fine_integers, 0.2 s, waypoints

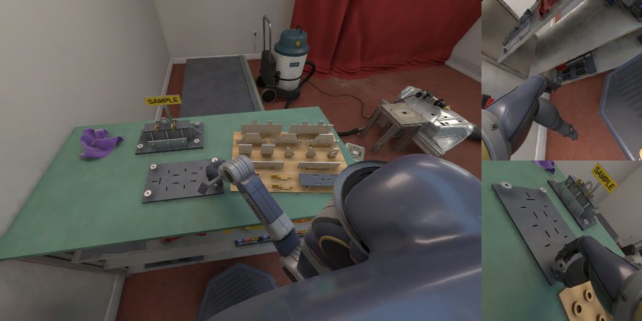R 452 -113 903, 0 5 -100, 98 17 1, 16, tips 15 29 124, 25 60 126, 6 61 125, -10 43 56, -22 42 51. L 91 271 523, 0 0 -100, -100 0 0, 96, tips 15 12 123, 21 -106 124, 4 -106 125, -13 -107 122, -28 -104 102. Base. Head -28 52. Camera 97 -35 1505, 54 -29 -79, -47 -88 0
45164,-11305,90272,-20001,-23828,-661,1646,1471,2920,12432,2454,6023,12594,555,6110,12504,-1016,4320,5572,-2195,4153,5092,9139,27126,52253,22210,-22200,19,9600,1502,1202,12307,2110,-10568,12423,399,-10622,12529,-1255,-10688,12155,-2815,-10437,10222,0,0,0,-4887,9139

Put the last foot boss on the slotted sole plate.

45133,-11220,89665,-20011,-23845,-630,163,1708,4640,11937,2279,5049,12277,555,5488,12266,-1063,4271,5611,-2156,4152,5098,9158,27142,52241,22213,-22199,23,9600,1502,1201,12308,2110,-10567,12423,399,-10621,12530,-1255,-10690,12154,-2815,-10437,10222,-13,-17,-1,-4867,9139
